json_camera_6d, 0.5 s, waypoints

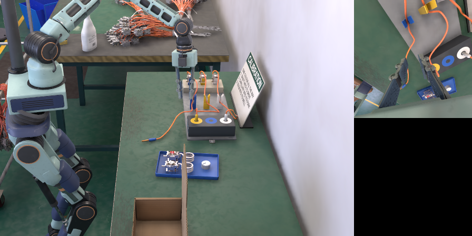R 36 -103 2069, 3 94 34, 97 5 -23, 32. Base. Camera 1887, 2 -86 -51
{"arm": {"position": [0.036, -0.103, 2.069], "rotation": [0.238, -0.335, 0.912, 0.971, 0.051, -0.234], "gripper": 0.032}, "base": [0.000, 0.000, 0.000]}

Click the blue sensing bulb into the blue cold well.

{"arm": {"position": [-0.019, -0.051, 1.984], "rotation": [0.668, 0.003, 0.745, 0.698, 0.344, -0.627], "gripper": 0.032}, "base": [0.000, 0.000, 0.000]}
